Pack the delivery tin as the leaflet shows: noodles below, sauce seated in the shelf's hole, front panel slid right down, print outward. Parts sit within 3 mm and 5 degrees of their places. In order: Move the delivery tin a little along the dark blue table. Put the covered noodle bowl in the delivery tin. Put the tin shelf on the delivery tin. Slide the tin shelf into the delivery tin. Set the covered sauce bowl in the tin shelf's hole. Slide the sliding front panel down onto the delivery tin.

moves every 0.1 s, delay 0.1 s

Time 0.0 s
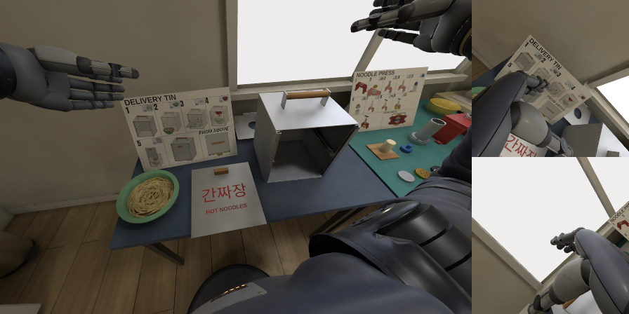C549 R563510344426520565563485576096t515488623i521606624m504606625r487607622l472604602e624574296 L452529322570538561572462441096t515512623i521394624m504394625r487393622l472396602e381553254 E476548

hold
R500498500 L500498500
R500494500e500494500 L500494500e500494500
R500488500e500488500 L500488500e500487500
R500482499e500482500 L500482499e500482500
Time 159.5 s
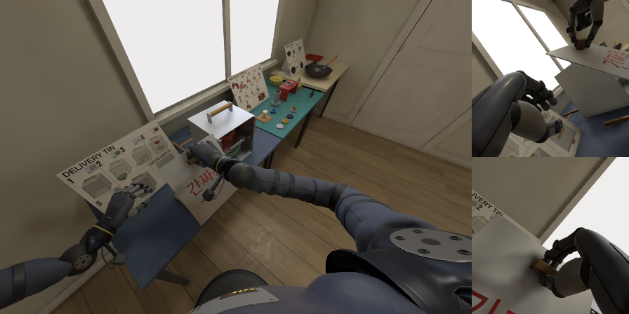C549 R468604346445568548444427540010t516531625i524557625m507556625r490543556l478542551e587608305 L428626318524564573480577439022t515472624i521434625m504435625r487435621l473433609e368566223 E484548

R534460508509500509500 L532470509
R533461511509500509500 L525476507
R533461513509500510500 L516485504
R533461515509500510500t502530487
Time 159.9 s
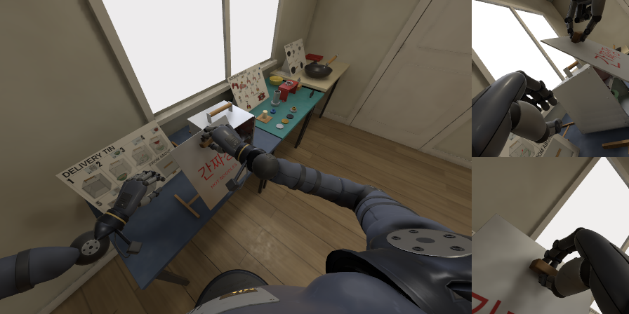C549 R482586351436552557456415529010t516531625i524557625m507556625r489543556l478542551e600603300 L439615321523564573480577439022t515472624i521434625m504435625r487435621l473433609e368565227 E484548

R533462518509500509500
R533463520509500509500
R533465522509500510500 L500500500
R532466525510501510500
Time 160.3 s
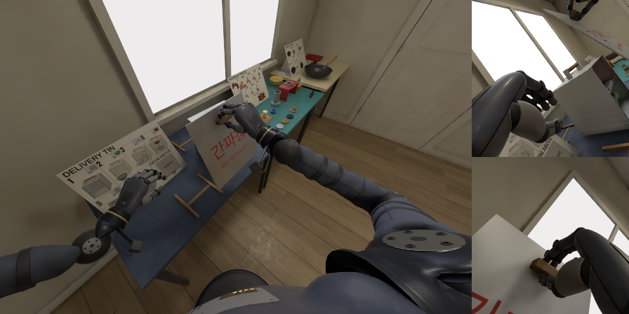C549 R497569360429534562469406517010t516532624i524557625m507557625r489543556l478542551e607602295 L439615322524564573480577439022t515472624i521434625m504435625r487435621l473433609e368565227 E484548

R531467527510501510500
R529468530509500510500t501528488
R528469532509500510500
R527470535510501510500
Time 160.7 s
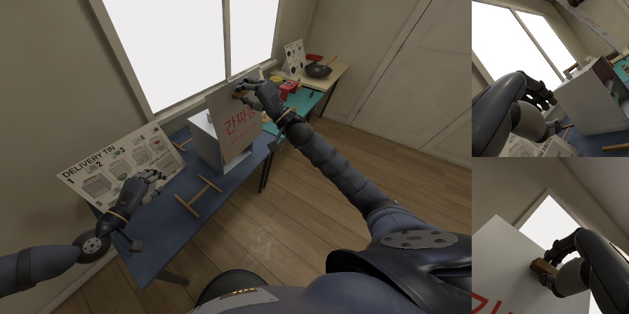C549 R510554373426514566484401503010t516532624i524557625m507557625r489543556l478542551e602607294 L439615322524564573480577439022t515472624i521434625m504435625r487435621l473433609e368565227 E484548

R523475532509501510500
R517482525507500508500
R510489516504500505500
R504494506t502528488m499487493
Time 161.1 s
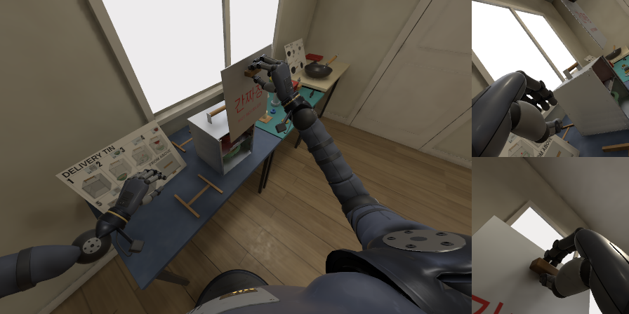C549 R517546385425499566496400493010t515532624i524558625m507558626r489543556l478542551e593610299 L440615322524564573480577439022t515472624i521434625m504435625r487435621l473433609e369565227 E484548

R501498500
hold
hold
R494502505t501525490i498489496m498489494
